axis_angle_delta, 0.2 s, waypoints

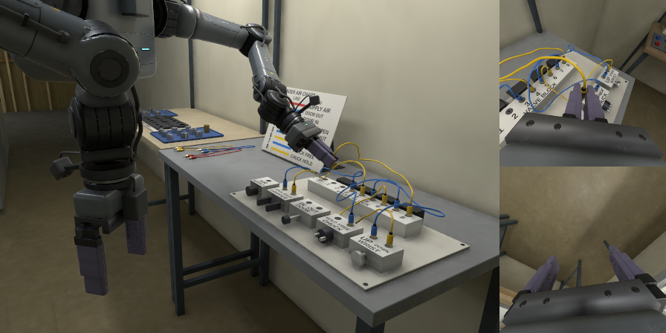R 260 -383 157, 0 0 -100, 0 100 0, 94. L 542 147 183, 78 -29 -56, -35 -94 0, 11. Base. Camera 549 -805 456, -21 93 -30, 97 23 1

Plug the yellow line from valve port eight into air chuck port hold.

right position: 0.0 0.0 0.0; rotation: 0.83 -0.56 0.09 0.1
left position: 1.6 -3.5 -2.6; rotation: -0.33 -0.86 0.38 6.5; gripper: 0.0
base: 0.0 0.0 0.0
